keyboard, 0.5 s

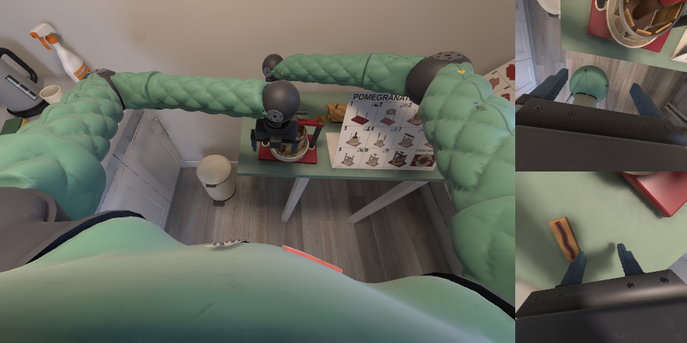R 78 671 695, 8 99 -9, -71 0 -70, 56. L 51 510 362, 1 99 10, 100 0 -8, 110. Base. Camera 716, 0 88 48, 100 0 0

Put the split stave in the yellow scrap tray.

R> d44 f18 w34 k10 q2 l10 L> a1 w1
